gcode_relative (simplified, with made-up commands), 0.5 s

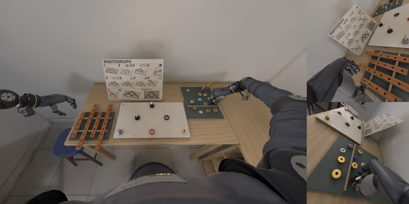R 518 -523 31, 0 0 -100, 38 93 0, 7, tips 15 31 124, 15 63 125, 7 44 70, -10 40 62, -21 40 55. L 502 413 154, 0 0 -100, -74 67 0, 42, tips 15 -18 124, 21 -75 125, 4 -75 125, -12 -76 122, -28 -78 109. Base. Head -9 53. Camera 124 -11 640, 60 -9 -80, -15 -99 0

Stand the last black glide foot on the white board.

T1 G91 G1 X0.2 Y0.1 Z7.3 A0.0 B0.0 C0.0 S0.0
T1 M100 (thumb) -0.5 -2.9 1.0
T1 M100 (index) -0.5 2.5 1.0
T1 M100 (middle) 0.2 0.2 -4.8
T1 M100 (ring) 0.1 1.0 -3.9
T1 M100 (little) -0.6 1.2 -2.9
T2 G91 G1 X0.0 Y0.0 Z0.0 A0.0 B0.0 C0.0 S41.7
